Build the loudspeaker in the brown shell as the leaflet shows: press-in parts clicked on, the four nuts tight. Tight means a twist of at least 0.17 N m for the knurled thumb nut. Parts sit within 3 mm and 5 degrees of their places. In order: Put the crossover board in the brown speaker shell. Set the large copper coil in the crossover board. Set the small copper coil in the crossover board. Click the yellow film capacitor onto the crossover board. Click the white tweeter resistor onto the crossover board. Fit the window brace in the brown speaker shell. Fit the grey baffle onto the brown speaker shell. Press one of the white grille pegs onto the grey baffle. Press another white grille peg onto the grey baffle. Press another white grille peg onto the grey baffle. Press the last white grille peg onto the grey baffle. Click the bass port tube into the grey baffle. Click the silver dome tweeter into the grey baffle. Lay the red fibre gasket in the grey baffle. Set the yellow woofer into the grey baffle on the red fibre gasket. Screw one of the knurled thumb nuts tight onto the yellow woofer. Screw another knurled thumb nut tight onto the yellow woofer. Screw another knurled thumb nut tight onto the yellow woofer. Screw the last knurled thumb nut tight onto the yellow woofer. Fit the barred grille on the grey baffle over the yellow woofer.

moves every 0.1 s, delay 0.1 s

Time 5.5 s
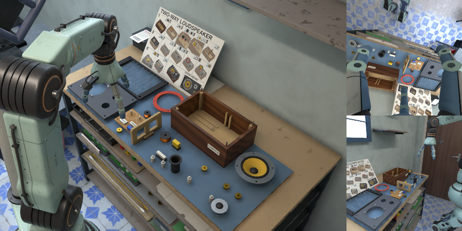C544 R454687460500600500449500586142t500418647i571541647m429541647e436608377

hold
B502502504
B508509513
B516517525
B523525536
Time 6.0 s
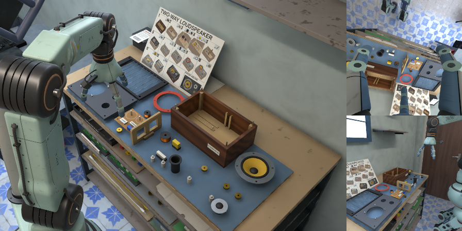C544 R452686462500600501447500585142t500418647i571541647m429541647e436608379

B527530542
B528532545
B527530543
B523525537
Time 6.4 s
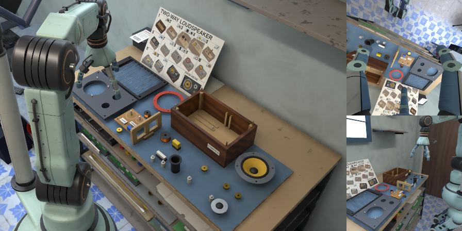C544 R444687483500600500437500577142t500418647i571541647m429541647e438608396

B517518528
B509510515
hold
hold
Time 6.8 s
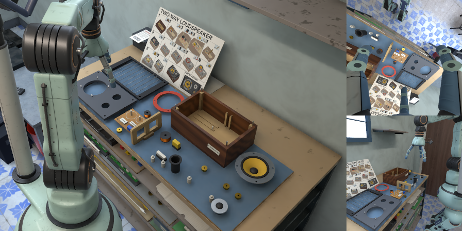C544 R439687493500600500431500573142t500418647i571541647m429541647e439608408

hold
hold
hold
hold
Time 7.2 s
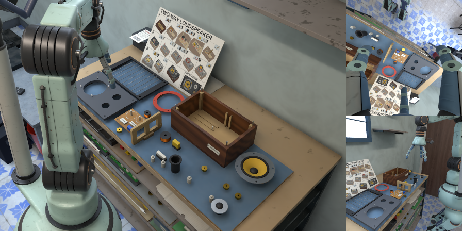C544 R439687492500600500432500573142t500418647i571541647m429541647e439608407

hold
R502506503t500505500i495497500m505497500
R503513508t500512500i490494500m510494500
R504516510t500511500i490494500m510494500
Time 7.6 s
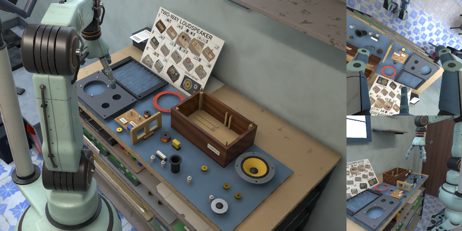C544 R439688493500600500432500573140t500421647i568539647m432539647e439608408

R504515510t500509499i491495499m509495499
R504514508t500506500i491495500m509495500
R504515508t500505500i490495500m510495500
R504515509t500506500i490494500m510494500
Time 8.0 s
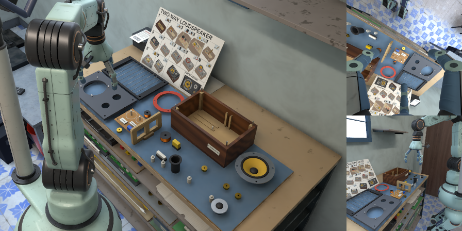C544 R441695497500600500432500573113t500434647i555532647m445532647e439608414

R504515510t500507500i490494500m510494500
R504515509t500508500i490494500m510494500
R504515509t500508500i490494500m510494500
R504515509t500508500i490494500m510494500
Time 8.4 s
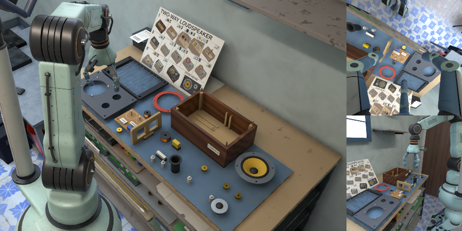C544 R443702501500600500432500573088t500442647i543525647m457525647e440609420

R504515509t500509500i490494500m510494500
R504514509t500509500i489494500m511494500
R504515509t500511500i489494500m511494500
R504515509t500512500i489494500m511494500
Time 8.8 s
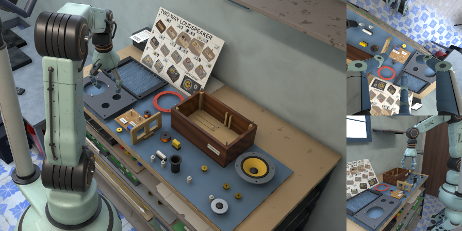C544 R445708505500600500432500573062t500454647i531518647m469518647e440611426

R504515509t500512500i489494500m511494500
R504514509t500512500i495497500m505497500
R504515509t500513500i495497500m505497500
R504515509t500513500
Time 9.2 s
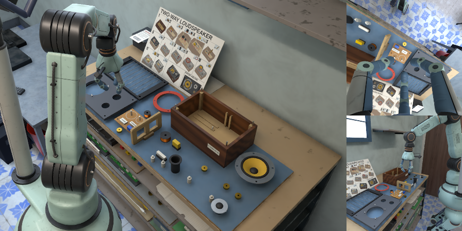C544 R446714509500600500432500573036t500469647i520512647m480512647e441612432

R504515509t500504498i492495497m508495497
R504515508t500515493i478487488m522487488
R504515509t500506498i494496497m506496497
R504515509t500512496i489494494m511494494
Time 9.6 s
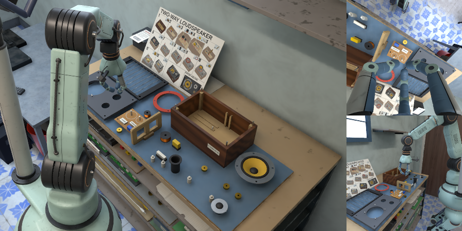C544 R448720512500600500432500573014t500480644i511506644m489506644e442615438

R504515509t500495504i511507505m489507505
R503515509
R503515509
R504515509
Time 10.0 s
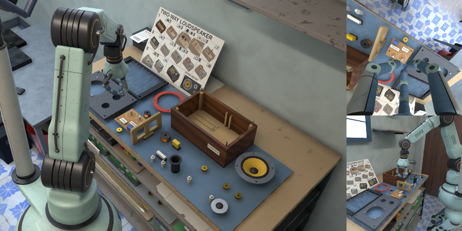C544 R450728517500600500432500573019t500482646i515508645m485508645e443618444

R504515509
R504514509
R504515509
R504515509
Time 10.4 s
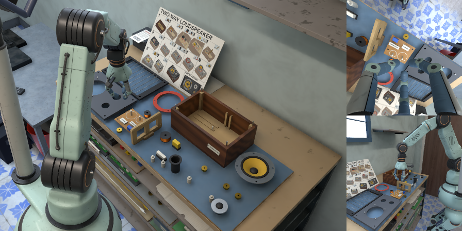C544 R451734521500600500432500573023t500480647i517510646m483510646e444621450

R504515509
R504515509
R504515509
R504515509
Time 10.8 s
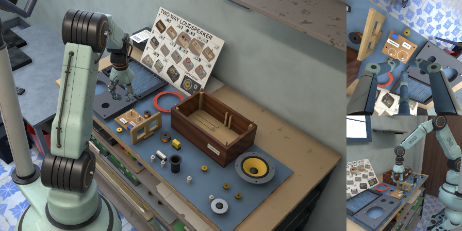C544 R453741525500600500432500573023t500480647i517510646m483510646e445625456

R504515509
R504515509
R504515509
R504517508
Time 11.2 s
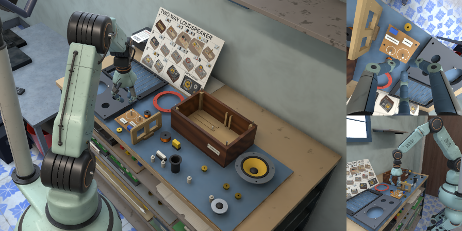C544 R455747529500600500432500573024t500480647i517510646m483510646e446630462

R504521508
R502528506
R501531503
R500522501
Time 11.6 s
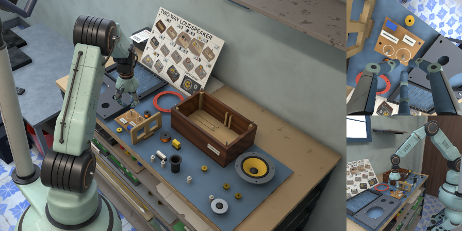C544 R456757532500600500432500573024t500480647i517510646m483510646e448636468

R500511500
hold
R500501499
hold
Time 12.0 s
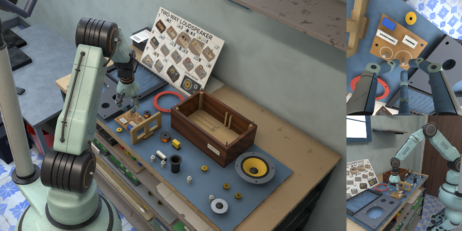C544 R456762532500600500432500573024t500480647i517510646m483510646e448639471

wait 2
R502505499
R503511497
R502515498
R501514499
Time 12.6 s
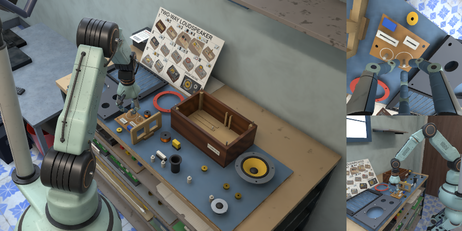C544 R457764531500600500432500573024t500480647i517510646m483510646e449640472

R500510500
R500506500
hold
hold
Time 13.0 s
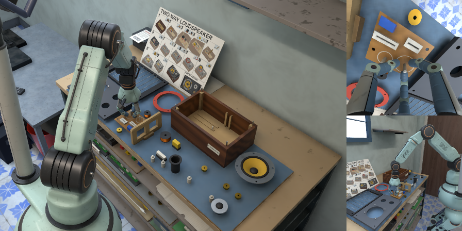C544 R457769531500600500432500573024t500480647i517510646m483510646e449643474

Rt500505500i497498501m503498501
hold
Rt500505500i496498500m504498500
Rt500505500i495497500m505497500
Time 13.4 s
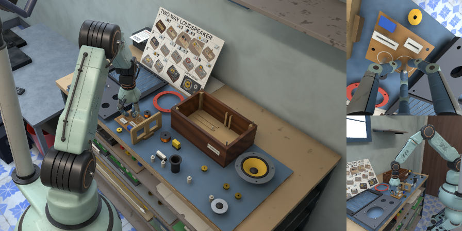C544 R457769531500600500432500573017t500485647i515508647m485508647e449643474

Rt500505500i495497500m505498500
Rt500505500i495498500m505498500
Rt500505500i495497500m505497500
Rt500505500i495497500m505497500
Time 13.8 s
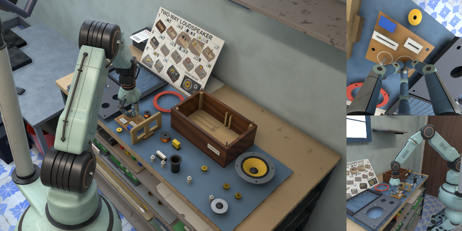C544 R457769531500600500432500573006t500490647i510506647m490506647e449643474

Rt500504498i494497497m506497497
Rt500510493i485492490m514492490
Rt500517488i478488482m522487482
Rt500518488i476487481m524487481
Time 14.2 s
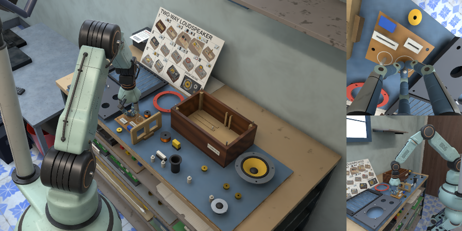C544 R457769531500600500432500573002t500492646i508504647m491505647e449643474

Ri477488483m523488483
Rt500517490
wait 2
R500485500
R500469500
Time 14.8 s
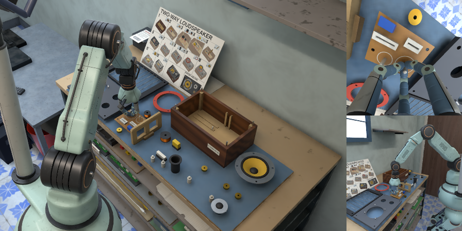C544 R457769531500600500432500573001t500493646i508504646m491504646e449643474

R500456500
R501450500
R505448500500500500500
R511452500
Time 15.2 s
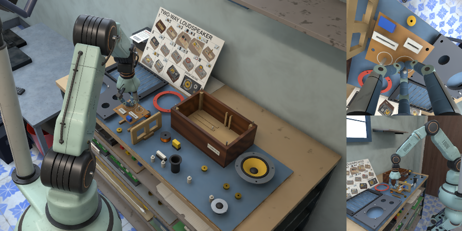C544 R457752531500600501432500573001t500493646i508504646m491504646e448634465

R523461499
R536474497
R546486496
R553494496
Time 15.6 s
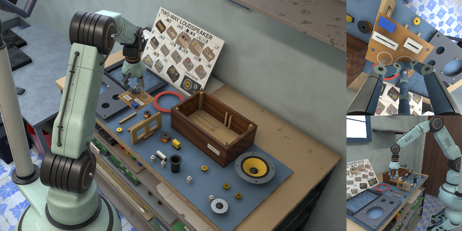C544 R467735530500600501432500573001t500493646i508504646m491504646e450628458

R555498496
R556499495
R556499495
R556498495
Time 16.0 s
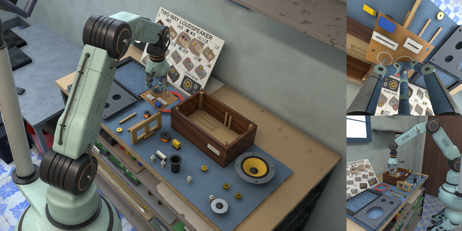C544 R490733528500600500432499573001t500493646i508504646m491504646e460631458

R555499495
R554500496
R551505496
R544511496
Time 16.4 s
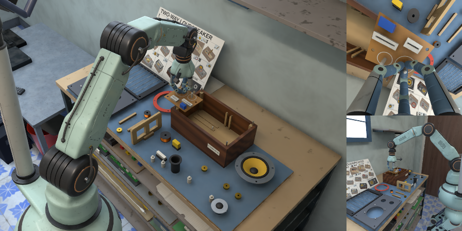C544 R514732526500600500432500573001t500493646i508504646m491504646e470637459

R533521497i476489483m524489483
R522530498
R511539499
R504542499
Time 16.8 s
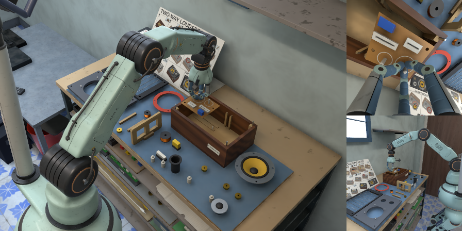C544 R529741525500600500432500573001t500493646i508504646m492504646e479647462

R501542499
R500538500
R500525500
R500511500
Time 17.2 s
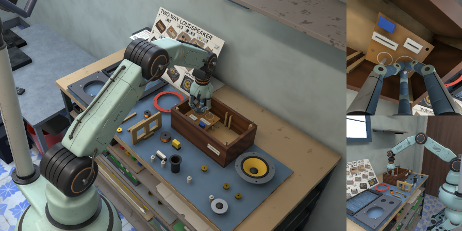C544 R530757525500600500432500573001t500493646i508504646m492504646e483655465

hold
R499501500
hold
R500500500
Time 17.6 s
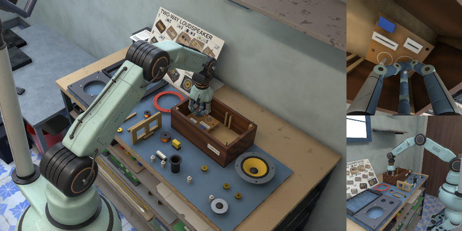C544 R530762525500600500432500573001t500493646i508504646m492504646e483656466

hold
hold
R500501500499501500500
R500503500498502500500
R500506501
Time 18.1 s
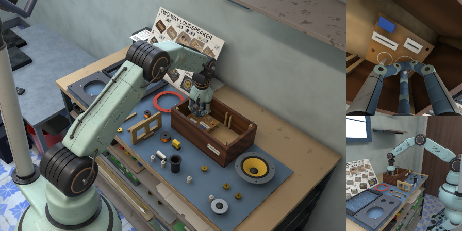C544 R530762525500600499432501574001t500493646i508504646m492504646e483656466

R500509500
R500511500499500501500
R500510500
R500507500
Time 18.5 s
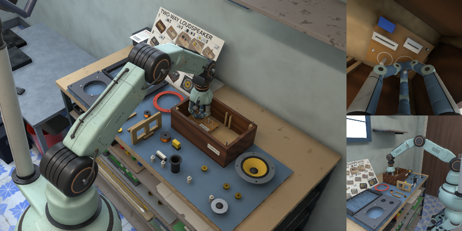C544 R530766525499600498433501574001t500493646i508504646m492504646e484659468

R500505500
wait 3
Rt500508495i487494492m513494492
Rt500501500i499500500m501500500
Rt500498500i502501500m498501500
Rt500496500i503502500m497502500
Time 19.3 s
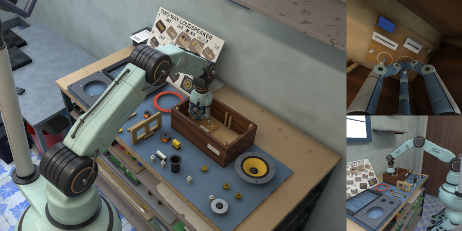C544 R530768525499600498433501574003t500492646i509504646m491505646e484661468

Rt500493500i505503500m495503500
Rt500493500i505504500m494504500
Ri505504500m494504500
hold
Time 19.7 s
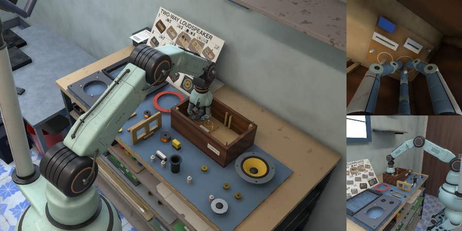C544 R530768525499600498433501574014t500485646i513507646m487507646e484661468

R500493500i501501501m497502501
R500481500i499500500
R499467500t500500501i499499500m501499501
R499456499m502499500
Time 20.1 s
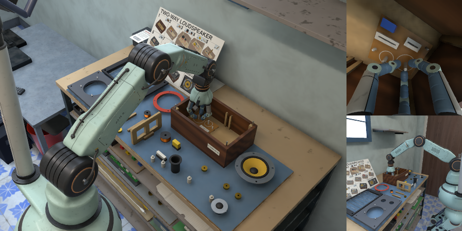C544 R530764525500600498433501574021t500483646i516509647m483510647e484659467

R494453496500498500500t500487500i511506500m491505500
R486456490500495500500t500481500i516509500m485508500
R476465483500491500500
R467474477500488500500
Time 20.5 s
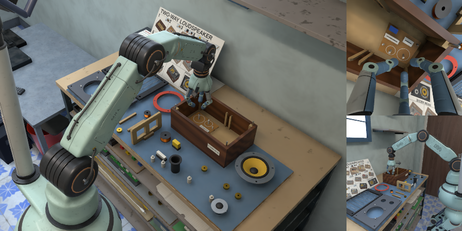C544 R527745523500600498430501572038t500472647i523513647m477513647e479647462

R462481473501486500500
R460484471501485500500
R460486471500485501500
R462491474500486501500
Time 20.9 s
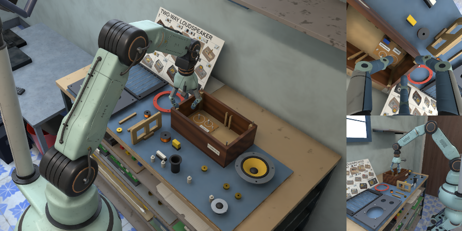C544 R512736512501600500417501556055t500464647i531518647m469517647e468630451

R469500478500488500500
R476511483499491500500
R484523489499494501500
R492533494500496501500
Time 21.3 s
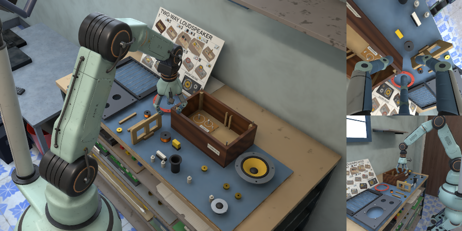C544 R498736502501600500409501541056t500464647i531518647m469518647e460622443

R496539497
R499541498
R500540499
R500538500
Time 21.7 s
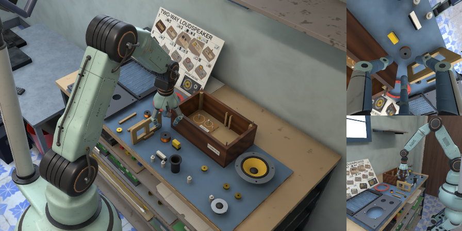C544 R495749500500600500407500537056t500464647i531518647m469518647e464627449

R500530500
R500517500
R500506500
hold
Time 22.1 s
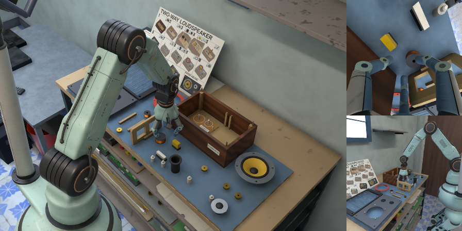C544 R495764500500600500407500538056t500464647i531518647m469518647e468633455

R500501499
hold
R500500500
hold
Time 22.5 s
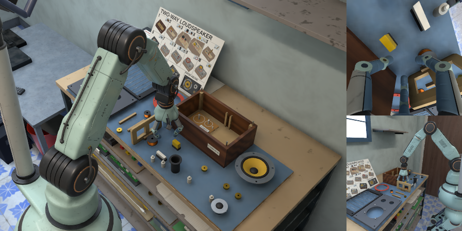C544 R495765500500600500407500538056t500464647i531518647m469518647e468633456

hold
R500488500
R500476500
R497470499501502500500
R493471497501506500500t500501500i499500500m502499500
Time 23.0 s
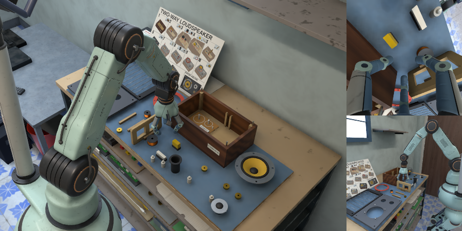C544 R495758500500600501407500538056t500464647i531518647m469518647e466630453

R485483493504514501500t500506498i493496498m508496497
R476497489506522503500t500501500i499499500m502499500
R473509488507525504500t500507498i492495497m509495497
R475517489507523504500t500499501i502501501m498502501
